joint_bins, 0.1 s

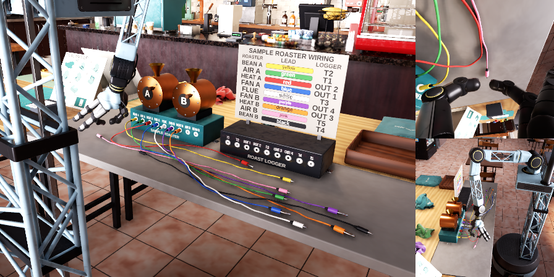R joints -22 80 15 108 -28 -18 -117, 457 417 76, -1 43 -90, -97 20 11, 17, tips 0 -21 158, 30 125 157, 0 19 160, -30 125 157. Torso joints 824. Base. Camera -430 -819 586, 73 58 -36, 62 -78 3

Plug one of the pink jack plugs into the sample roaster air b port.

124 128 127 128 129 127 128 29 128 128 128 128 128 128 128 128 128 128 128 128 128 128 128 128
